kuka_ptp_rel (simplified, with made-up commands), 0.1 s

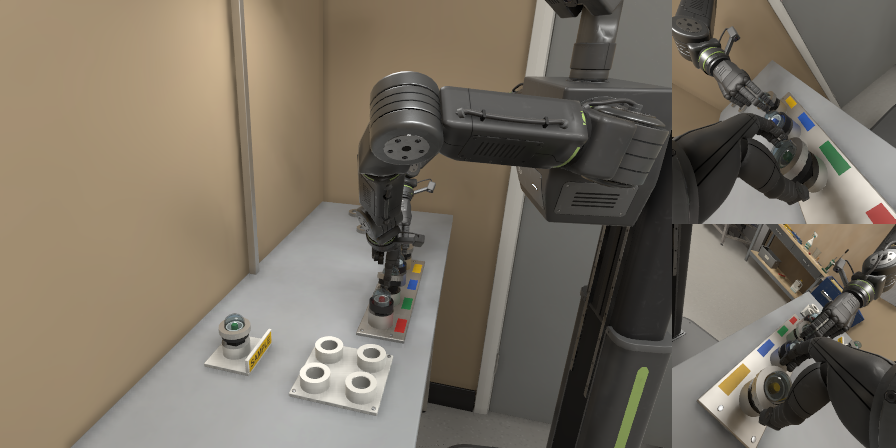R joints 66 71 -97 122 96 -41 -49, 354 -187 73, 0 0 -100, 4 100 0, 60, tips 13 2 104, 20 75 105, 5 75 105, -8 34 52, -18 33 48. L joints 102 17 -138 109 -55 9 135, 379 -15 71, 0 0 -100, 13 99 0, 61, tips 13 -2 105, 20 -76 105, 5 -75 106, -8 -34 55, -18 -33 50. Torso joints 807. Base. Camera 376 892 547, 13 -92 -37, -99 -14 1

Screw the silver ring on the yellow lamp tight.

R: PTP_REL {A1 0.03, A2 -0.76, A3 0.33, A4 -0.85, A5 1.74, A6 -1.96, A7 -3.68}
R: GRIP(60.1)
R: SET_ring({ring_x 0.0, ring_y 0.5, ring_z 2.0})
L: PTP_REL {A1 1.46, A2 -1.84, A3 -2.07, A4 0.91, A5 7.97, A6 -3.66, A7 -4.31}
L: GRIP(60.4)
